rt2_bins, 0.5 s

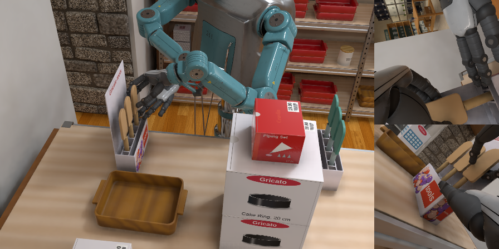R 509 153 1155, 40 4 -91, 88 26 40, 31, tips 56 104 74, 26 145 95, 4 155 100. L 609 192 1300, 83 -2 -56, 2 100 0, 27, tips 15 -26 124, 21 -68 126, 4 -67 125. Camera 1095 1087 2041, -47 -61 -64, -80 61 0

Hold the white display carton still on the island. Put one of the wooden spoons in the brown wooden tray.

0 128 128 127 128 128 128 177 128 128 128 129 128 126 129 127 130 128 128 128 128 128 128 210 128 125 128 128 133 128 128 133 128
